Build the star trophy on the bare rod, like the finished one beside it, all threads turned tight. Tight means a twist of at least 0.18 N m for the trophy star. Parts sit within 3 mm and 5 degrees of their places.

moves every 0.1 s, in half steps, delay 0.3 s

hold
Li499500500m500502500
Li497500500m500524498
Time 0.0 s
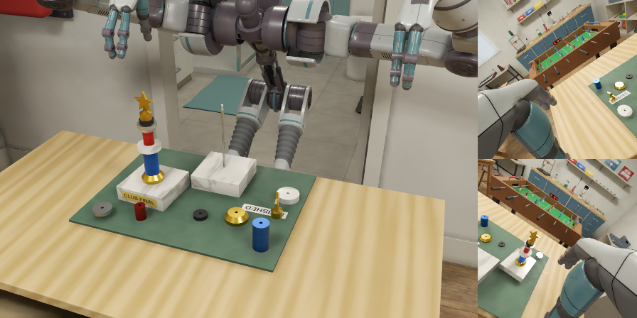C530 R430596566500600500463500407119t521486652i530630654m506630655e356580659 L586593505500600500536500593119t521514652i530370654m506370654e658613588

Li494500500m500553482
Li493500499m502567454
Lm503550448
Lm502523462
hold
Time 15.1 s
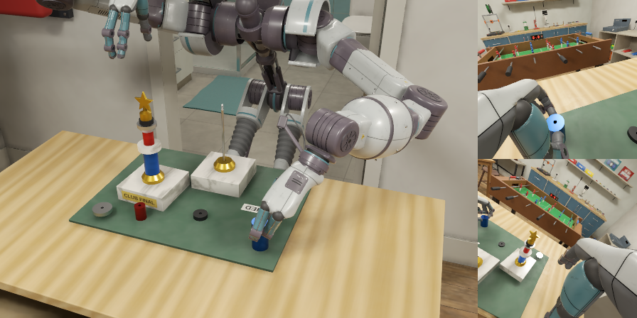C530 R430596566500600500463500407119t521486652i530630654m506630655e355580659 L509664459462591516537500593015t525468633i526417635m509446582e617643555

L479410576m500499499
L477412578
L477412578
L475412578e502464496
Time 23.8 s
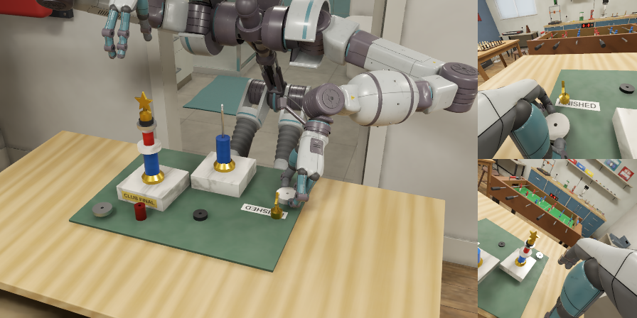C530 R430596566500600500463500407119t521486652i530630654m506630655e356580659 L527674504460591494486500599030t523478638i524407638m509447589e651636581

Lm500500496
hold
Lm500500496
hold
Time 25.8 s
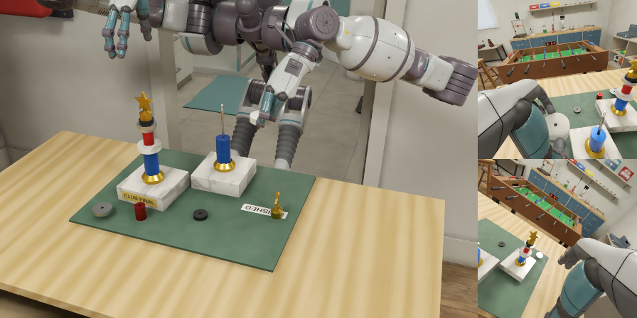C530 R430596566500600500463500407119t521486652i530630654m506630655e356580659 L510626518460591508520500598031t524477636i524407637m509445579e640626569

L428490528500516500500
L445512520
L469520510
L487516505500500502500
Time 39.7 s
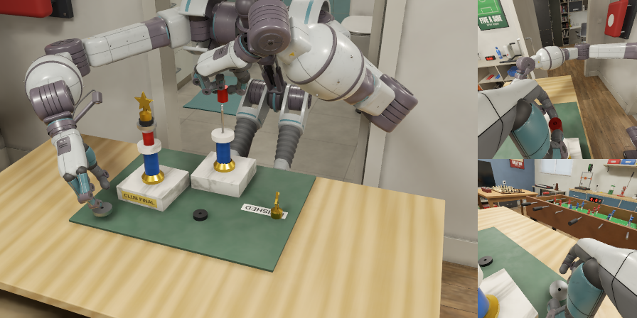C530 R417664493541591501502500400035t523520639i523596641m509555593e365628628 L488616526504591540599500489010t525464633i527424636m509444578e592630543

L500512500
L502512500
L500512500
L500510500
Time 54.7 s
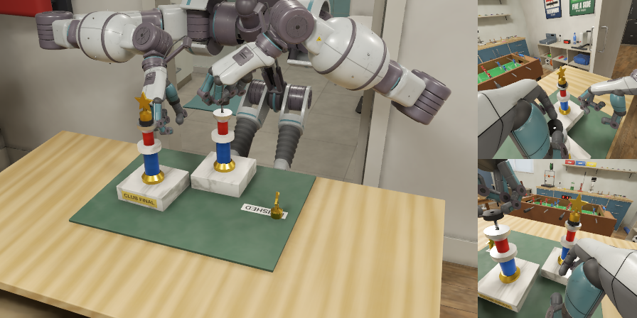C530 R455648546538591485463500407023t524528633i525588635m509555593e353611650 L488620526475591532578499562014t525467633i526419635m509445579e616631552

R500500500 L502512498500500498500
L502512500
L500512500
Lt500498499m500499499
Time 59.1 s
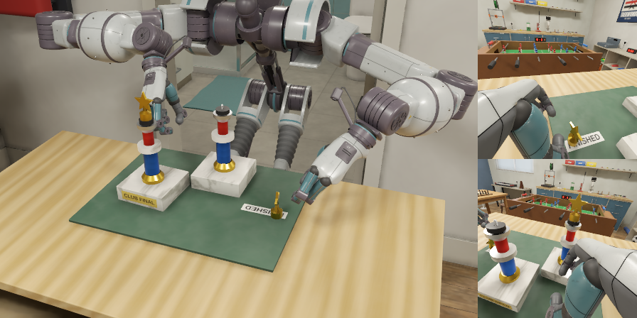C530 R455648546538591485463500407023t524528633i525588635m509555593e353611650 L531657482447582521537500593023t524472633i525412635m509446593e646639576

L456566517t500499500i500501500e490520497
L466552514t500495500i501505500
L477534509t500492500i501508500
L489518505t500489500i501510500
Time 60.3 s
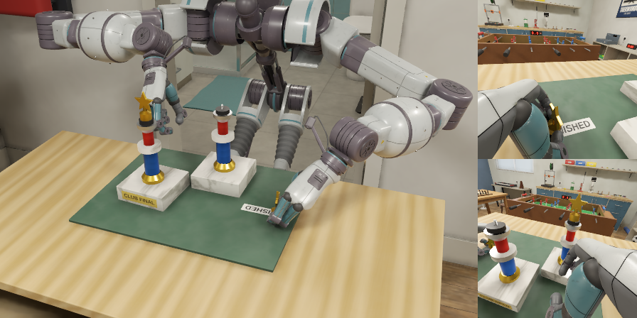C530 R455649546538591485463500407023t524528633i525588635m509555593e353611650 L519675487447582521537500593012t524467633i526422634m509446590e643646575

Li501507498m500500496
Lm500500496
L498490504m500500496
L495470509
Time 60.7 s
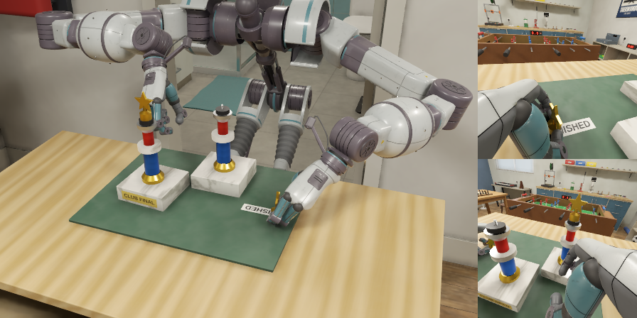C530 R455648546538591485463500407023t524528633i525588635m509555593e353611650 L519675487447582521537500593010t524464633i526422635m509446585e643646575

L485444520500498500500m500499497
L476420533500496500500
L466406546500496500500
L464398552500496498500e497470488
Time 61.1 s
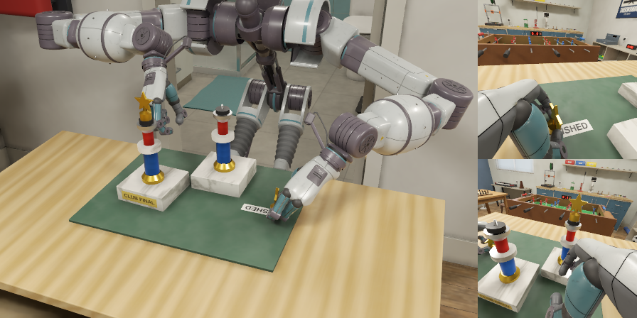C530 R455649546538591485463500407023t524528633i525588635m509555593e353611650 L518672488447582521537500593010t524464633i526422635m509446581e643646575

L463400554500494498500e492468483
L463398554500494498500
L461400554500494498500
L461400554500496498500
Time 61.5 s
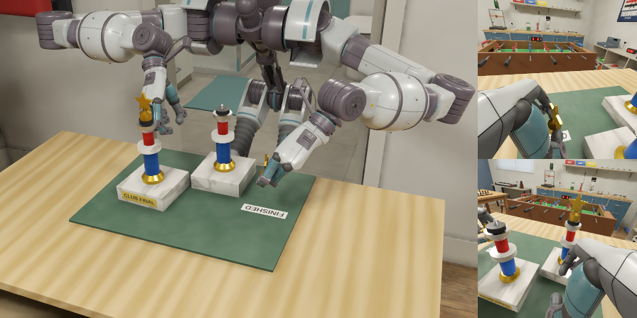C530 R455649546538591485463500407023t524528633i525588635m509555593e353611650 L511653497447582519534500594010t524464633i526422635m509445580e642641573

L459402555500496500500
L457406559500494500500e460468463
L448418562500494498500e458468461
L439436569500494498500
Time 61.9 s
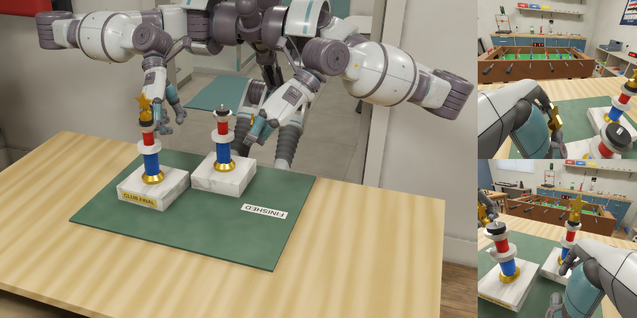C530 R455648546538591485463500407023t524528633i525588635m509555593e353611650 L504633508447583517529500596010t524464633i526422635m509445580e638636568

L438466563500496498500
L448496548
L466514528
L486516512500500500500
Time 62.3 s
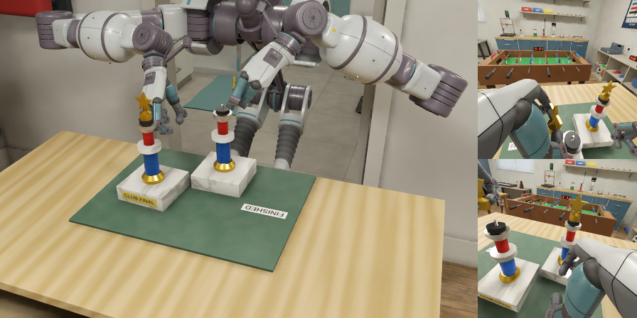C530 R455648546538591485463500407023t524528633i525588635m509555593e353611650 L493618521446583514525500597010t524464633i526422635m509445580e630630561

L498508502
hold
hold
hold
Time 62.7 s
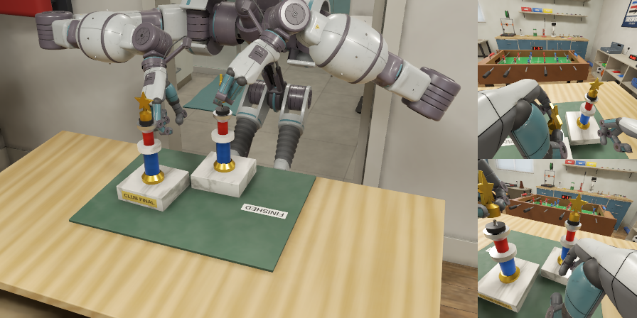C530 R455649546538591485463500407023t524528633i525588635m509555593e353611650 L487619526447583513524500597010t524464633i526422635m509445580e624630557

L500502500
L500504500
L498508500
L498510500
L500512500
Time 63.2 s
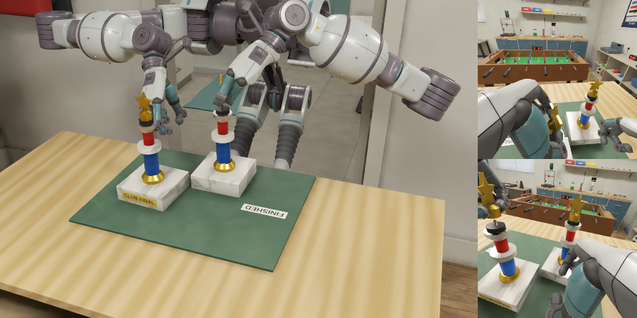C530 R455648546538591485463500407023t524528633i525588635m509555593e353611650 L487620526446583513524500597010t524464633i526422635m509445580e624631557

L500512500
L500512500
L500512500
L500514500
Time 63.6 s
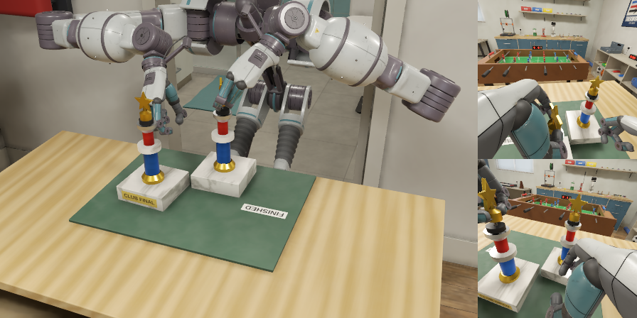C530 R455649546538591485463500407023t524528633i525588635m509555593e353611650 L487622526446583513524500597010t524464633i526422635m509445580e624632557

L500512500
L500500500
hold
hold
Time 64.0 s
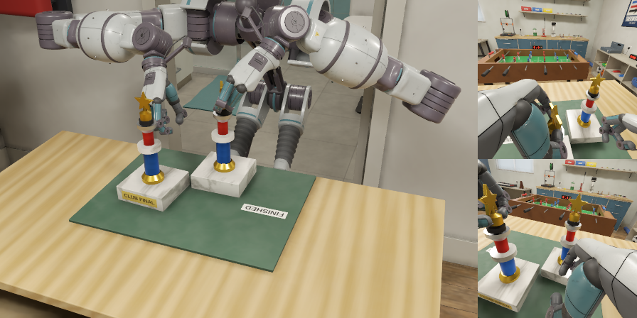C530 R455648546538591485463500407023t524528633i525588635m509555593e353611650 L487624526446583513524500597010t524464632i526422635m509445580e625633558

L500500500
hold
hold
R513506492500498498500 Lt501497499i501505498m500500499
R526512481500494496500 Lt500499500i500501500m500500499
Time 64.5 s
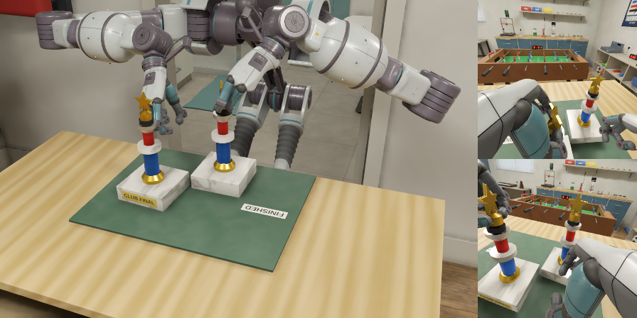C530 R455648546538591485463500407023t524528633i525588635m509555593e353611650 L487623526446583513524500597010t524464633i526422635m509445580e625633558

R544520469499484492500 Lt500501500i500499500m500500501
R553524460497476490500 Lm500500501
R557528461498470486500 Lt500501500i500499500
R555526460498468484500e518528466 Lt500501500
R547524461498468484500 Lt500504500i499496500
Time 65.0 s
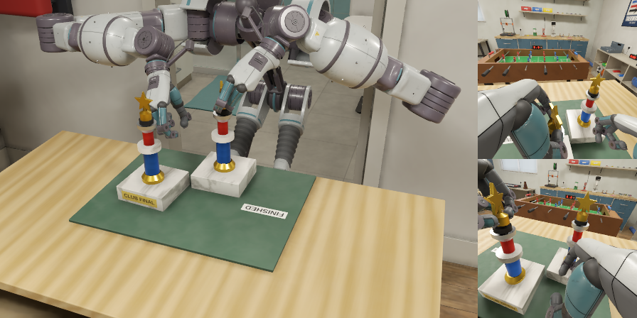C530 R460650543541590487468501405023t524528633i525588635m509555593e354613646 L487623526446583513524500597011t524465633i526421636m509445579e625633558

R541524459498468484500 Lt500508499i499491499m500501505
R529524457498468484500 Lt500511502i499489500m500501508
R522524454498470484500 L502500500t498511506i498489503m500501509
R511524459498476486500 L509492505497498496500t497510512i497489509m500500507
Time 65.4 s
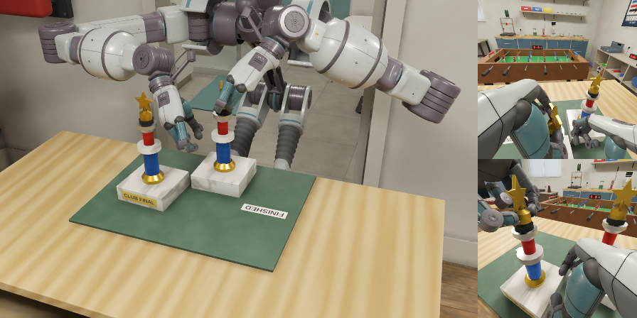C530 R471655535551586496489502401023t524528633i525588635m509555593e358618638 L487623526447583513524500597014t524467633i526420636m509445580e625633558

R508524467497482490500 L519482508491496491500t497510516i497490514m500500505
R502514480497490494500 L525478513484492482500t499509514i498490515
L524482517477488475500t502507509i499493510m500500502
L522484521473486471500t501503504
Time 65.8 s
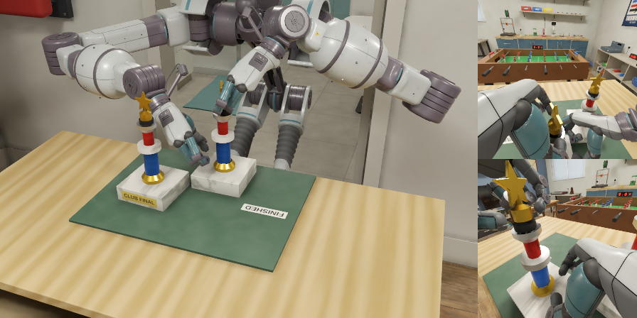C530 R476660527559580507510501401023t524528633i525588635m509555593e362626632 L488623526447584513524500597034t523480639i524406639m509446589e625632558

L517482522473486471500t500501501
L515482524473486471500t501500500
L511484526473486471500t500501499
L507484527473486471500t499501500e451442476
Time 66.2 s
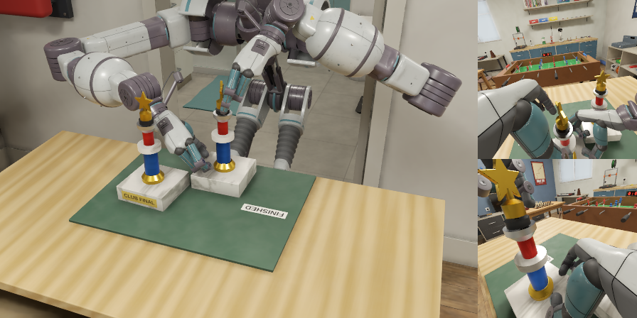C530 R477662524561579509515500401023t524528633i525588635m509555593e363629631 L494619529462592494516513598049t523490654i521394654m509446593e621625555

L500484530476486469500e454416478
L498482530477488473500t499500500e461410485
L499484528481490478500e465422490
L500490518490494487500e476450495
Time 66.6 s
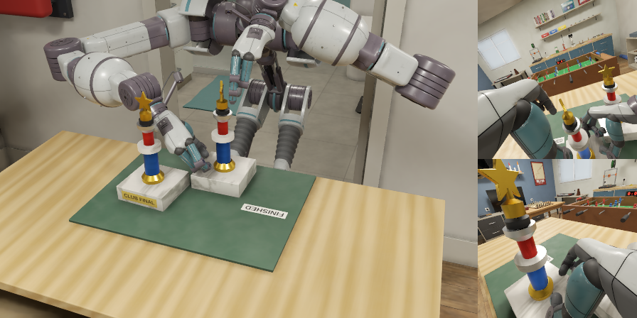C530 R477662524561579509515500401023t524528633i525588635m509555593e363628631 L497616533482595474511528595050t522490653i521394654m509446593e613613551

L501498506497496494500
hold
hold
hold
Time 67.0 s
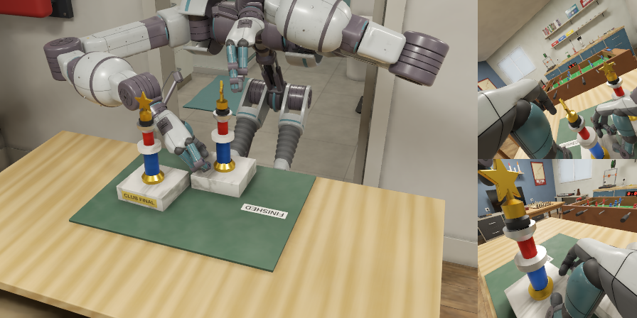C530 R476662525561579509515499401023t524528633i525588635m509555593e363628631 L497613537495593463509538592049t522490653i521394654m509446593e609603549

R500512502 L489498493e498486500
R500522502 L480498483e494468503
R500526502 L469500474e488458503
R500516500 L461500475e482456500
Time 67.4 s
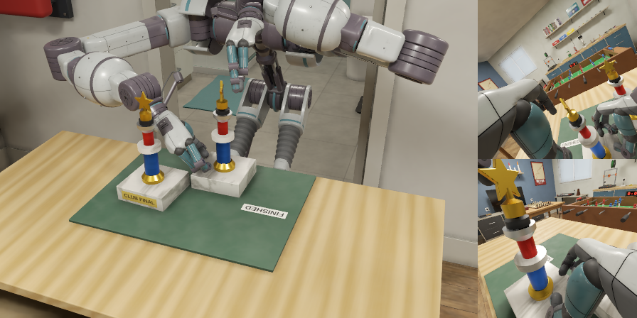C530 R477662524561579509515500401023t524528633i525588635m509555593e363628631 L498614537496593463509537592049t522490653i521394654m509446593e608603549

R500514500 L453500488e466454496
R500510500 L449498506e456450495
R500512500 L458500529e458456495
Ri499501500 L474502545e468460500
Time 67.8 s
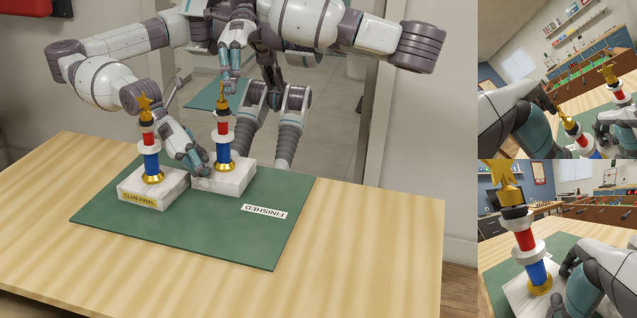C530 R477666525561579509515500401023t524528633i525588635m509555593e363631632 L492614533497593463509537592049t522490653i521394654m509446593e606595549

L504500551e499458512
Rt498499501 L531500542e524470519
L550500520i501503500e548492522
L555502495e558512521
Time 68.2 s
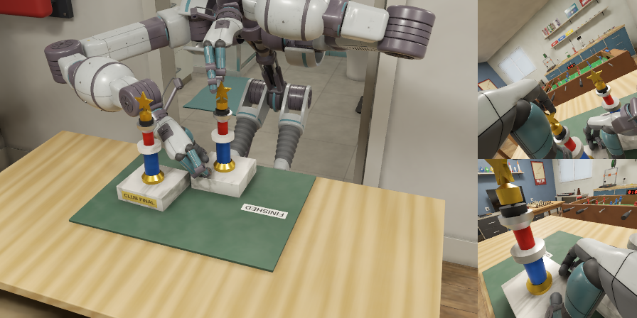C530 R476666525561579509515500401023t525528633i526588635m509555593e363631632 L484614537496593463509537592050t522490653i521392654m509446593e598586549

L542502467i500502500e558520517
Rt498499502 L524502449i499501500e539518513
L493502445i499499500
L470504452
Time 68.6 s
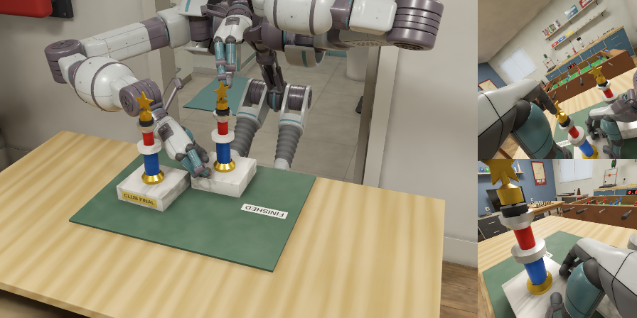C530 R477666525561579509515499401023t525528632i525588635m509555593e363631632 L493614542496593462509538592049t521490653i523396654m509446593e608585553

Rt497498502 L450502478i499496500
L445502503
L456500529i500497500e447480486
Ri499501501 L476500545e464478494
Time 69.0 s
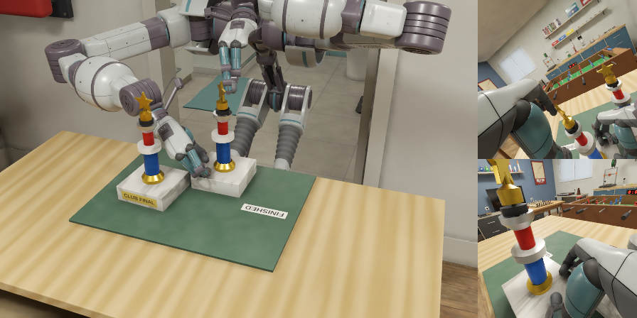C530 R476666525561579509515500401023t525528633i525588635m509555593e363630632 L491614533496593463509537592048t522490653i521397654m509446593e606586552

L508500551e494484503
L531500544i501503501
Rt496498501 L548502518
L553502492i500504500
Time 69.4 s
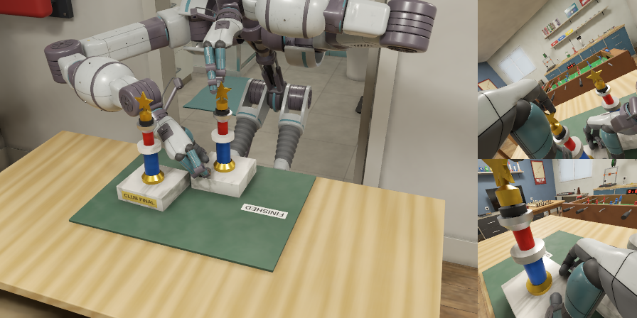C530 R476666525561579509515500401023t525528633i525588635m509555593e363630631 L484614537496593463509537592051t521490653i521391654m509446593e599583550

L543502465i499503500
Ri499501500 L522502448e537514512
Rt496497501 L491502444e504506500
L465502454i499497500e473500489
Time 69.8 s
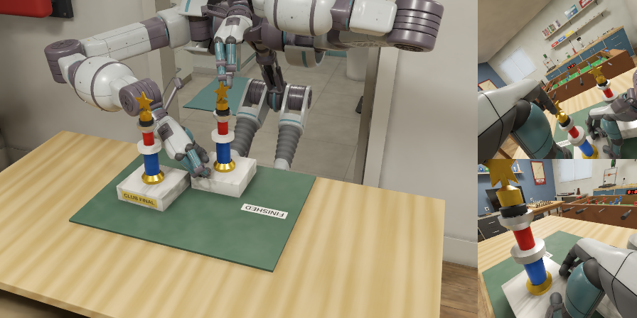C530 R476666525561579509515500401023t525528633i525588635m509555593e363630632 L493614542496593463509538592049t521490653i522396655m509446593e609585553

R500512500 L448504480e452494480
L445502505i500496499e440486481
L460500533i501497499
L480500550
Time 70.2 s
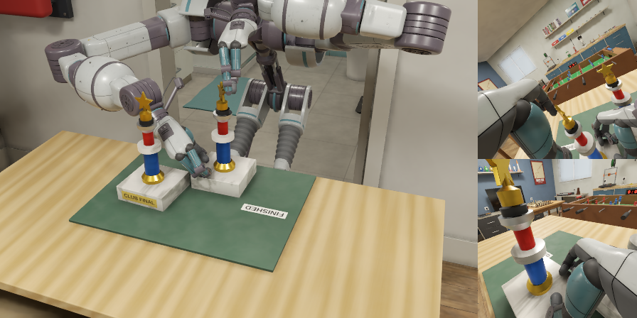C530 R477666525561579509515500401023t524528633i525589635m509555593e363630632 L492614533496593463509537592048t521490653i521398655m509446593e608586553

L510500552
L531500540i501503500
L551502514i501504500e548500520
L554502490i500505501
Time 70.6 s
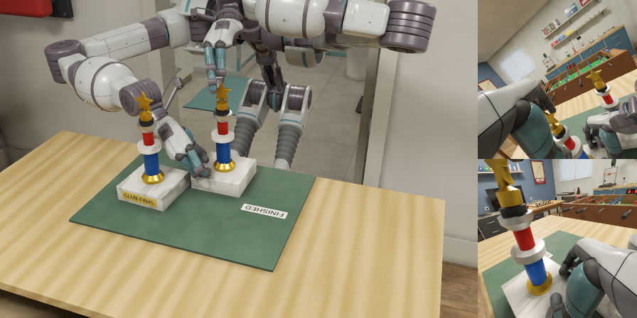C530 R477666525561579509515500401024t524528633i525589635m509555593e363630631 L484614538496593463509537592051t522490653i521391654m509446593e599584550

L541502463
L518502448
L488502446i499499500
L465502455i499497500
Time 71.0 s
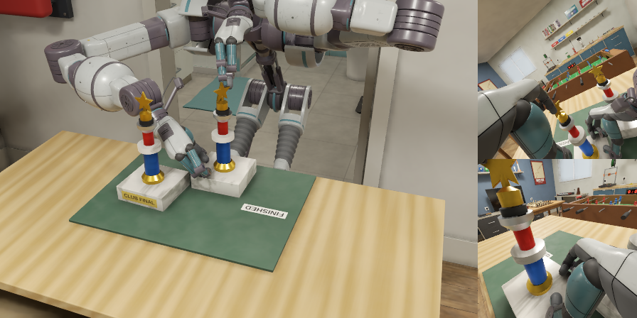C530 R477666525561579509515500401023t524528633i525589635m509555593e363630632 L493614542496593462509538592049t521490653i523396655m509446593e609585553

L448502482i499496500e452488482
L445502507
Rt496497502 L459502535i500497499
L482502550
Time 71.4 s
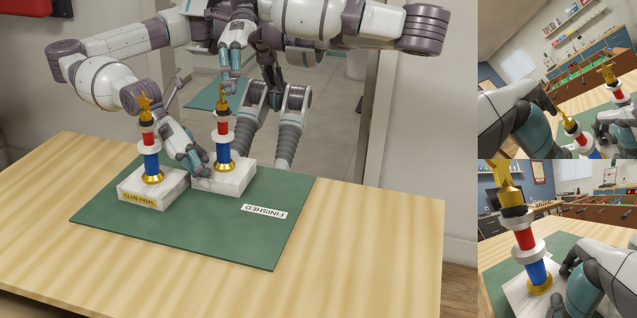C530 R477666525561579509515500401024t524528633i525589635m509555593e363630632 L492614533496593463509537592048t522490653i521398655m509446593e608587552

L512500550i501501500
L534500538i501503500e527492511
L551500514i501504500
Ri499500500 L552502488i500505500
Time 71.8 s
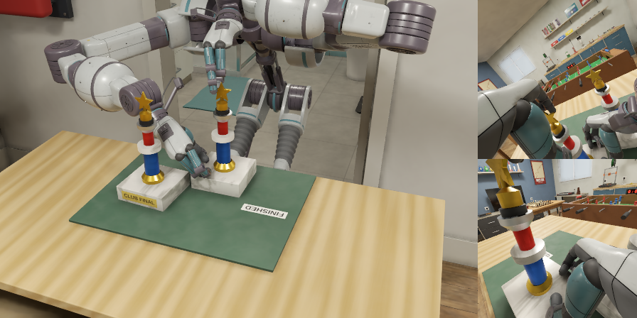C530 R476666525561579509515500401024t524528633i525589635m509555593e363630631 L484614539496593463509537592051t521490653i521390654m509446593e599584549

Ri500499500 L539504462
L518504448
Rt496496501 L492502449
L477502461e487498494
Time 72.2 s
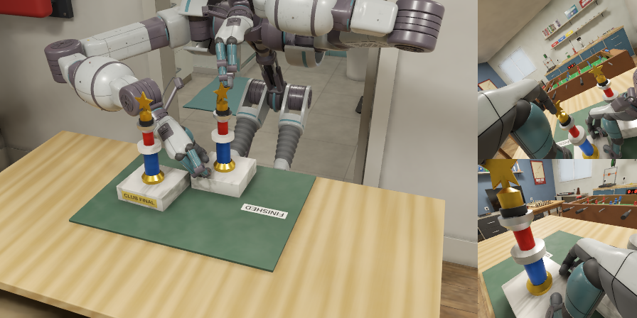C530 R476666525561579509515500401023t524528633i525589635m509555593e363630631 L492614542496593462510538592049t521490653i522395654m509446593e606585552

L472502479i499497501
L479500489i500496501
Ri500501500 L489500495
Rt496497501 Li501497500
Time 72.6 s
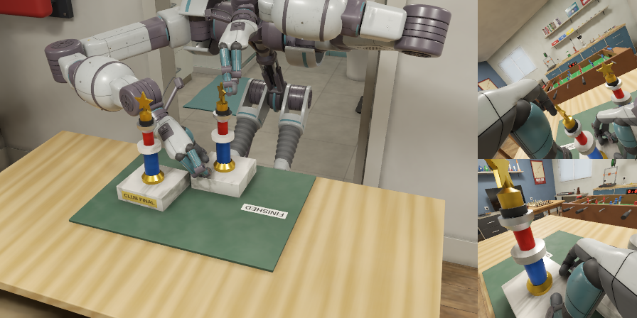C530 R477666525561579509515500401023t524528633i525588635m509555593e363630631 L493614533496593463509537592048t521490653i521398654m509446593e609587553

hold
Rt496497500
Rt499499500i500498499
R500512500t500502500i501496499m500499497 L496500498502496504500
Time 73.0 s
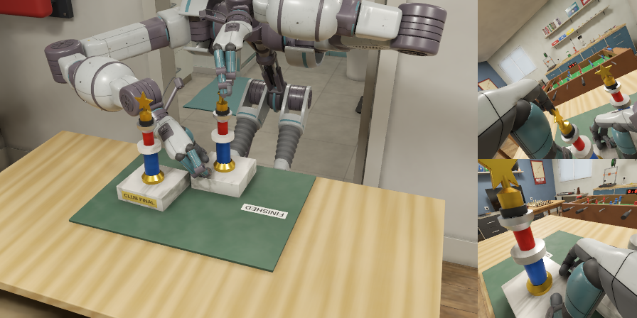C530 R477666525561579509515500401024t524527633i525589635m509555593e363630631 L490614532496593463509537592049t521490653i521394655m509446593e607587552

R500514500t500504500i501495499m500499496 L497502494507484511500
R500514500 L495502489510476517500i501499499
Ri500499500m500500496 L495504487510472519500
Ri499501501m500500496 L499504488510472519500t500497497i500501500e482492496
Rt498501501i499502501m500500496 L499504488510472517500t501492490i500505496e488478501
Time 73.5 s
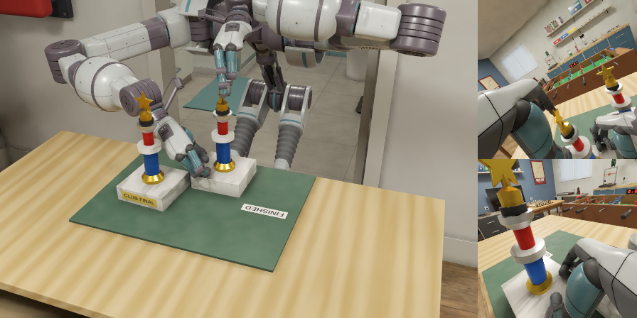C530 R476666525561579509515500401021t526528632i526585634m509554591e363631632 L490614532495593464503536593050t521490653i521393655m509446593e605587551

Rt498500501m500500497 L499500488510472519500t502489483i500508491e486478502
Ri499503501m500501499 L497504488512472520500t502491483i502510485e488484501
Rt498499501m500500501 L497502488512472520500t502492489i503509485e491474505
Rt498499501m500500503 L499504488512472518500t501492496i503509490e491474505
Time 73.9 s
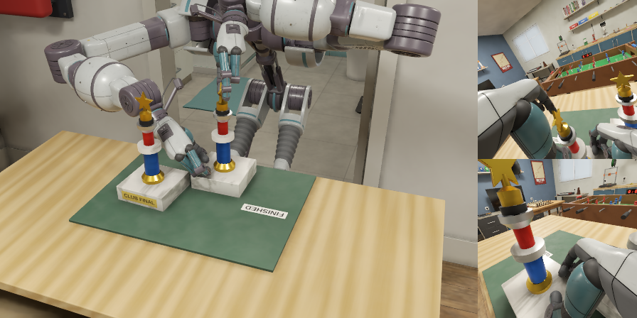C530 R476666525561579509515500401019t526530632i526584634m509554586e363631632 L489615530488594469481528594045t522486650i522395654m509446593e602586550

Rm500500504 L499504488510472517500t500490499i502509496
Rt498498501 L499502488510472519500t500494500i501510499
Rm500500503 L497506488510472519500t500495500i501506500e491504495
Ri499503501 L497504488510472519500t500499500i500505500e494484503
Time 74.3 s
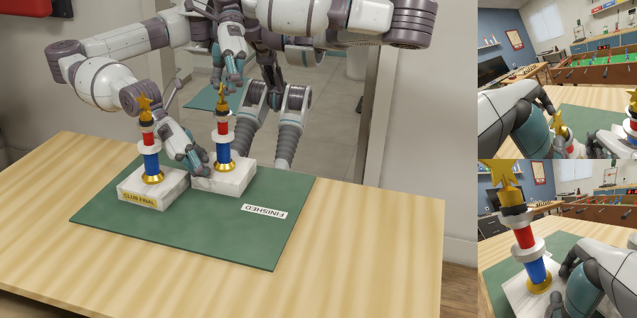C530 R476666525561579509515500401019t526530632i526585634m509554586e363631632 L488615528481595474460517590026t524474634i525408636m509446593e600582551

L499502490508478515500i500503500e497476508
Rm500500501 Lt500499500
Lt500497500
Rm500500501 Lt500500499i500502499
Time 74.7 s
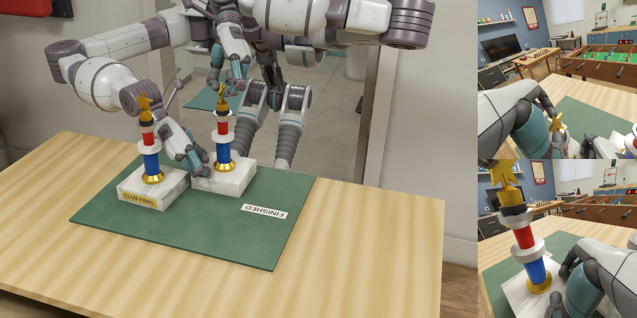C530 R476666525561579509515500401020t526529632i526585634m509554590e363631632 L488616526472593476440502580014t524467634i526418636m509446593e599580551

Lt500498498i501505498m500500497
L500502498t500498500i500502500m500500501
Lt500499500m500500501
Lt500497500i500502500m500500499
